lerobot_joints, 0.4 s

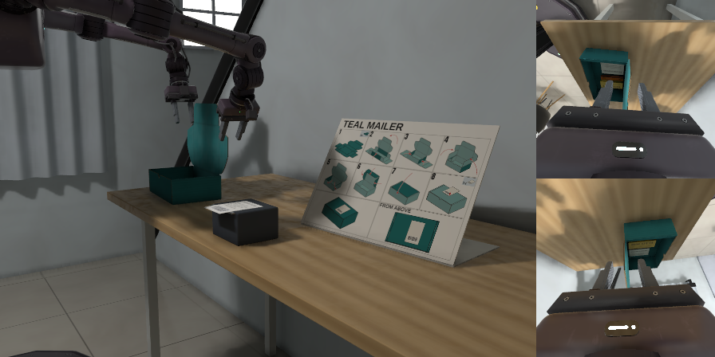R joints 72 31 -80 48 -71 22 -163, 616 -156 208, 0 59 -81, -100 1 0, 44. L joints 89 35 -102 58 -70 24 -154, 612 226 240, 0 -34 -94, 100 0 0, 45. Torso joints 860. Base. Camera 8 -1479 329, 48 86 -17, 87 -49 0
{"right_j1.pos": 72.3, "right_j2.pos": 30.6, "right_j3.pos": -79.5, "right_j4.pos": 48.2, "right_j5.pos": -70.6, "right_j6.pos": 22.5, "right_j7.pos": -163.4, "right_grip.pos": 40, "left_j1.pos": 88.5, "left_j2.pos": 35.1, "left_j3.pos": -102.3, "left_j4.pos": 57.9, "left_j5.pos": -69.5, "left_j6.pos": 24.0, "left_j7.pos": -154.3, "left_grip.pos": 41, "t1.pos": 859.6, "forward.pos": 0.0, "left.pos": 0.0, "turn_left.pos": 0.0}

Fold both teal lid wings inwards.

{"right_j1.pos": 71.1, "right_j2.pos": 29.0, "right_j3.pos": -79.9, "right_j4.pos": 46.6, "right_j5.pos": -69.2, "right_j6.pos": 22.5, "right_j7.pos": -163.1, "right_grip.pos": 32, "left_j1.pos": 87.7, "left_j2.pos": 31.9, "left_j3.pos": -105.2, "left_j4.pos": 53.8, "left_j5.pos": -67.5, "left_j6.pos": 26.7, "left_j7.pos": -154.4, "left_grip.pos": 32, "t1.pos": 861.2, "forward.pos": 0.0, "left.pos": 0.2, "turn_left.pos": 0.0}
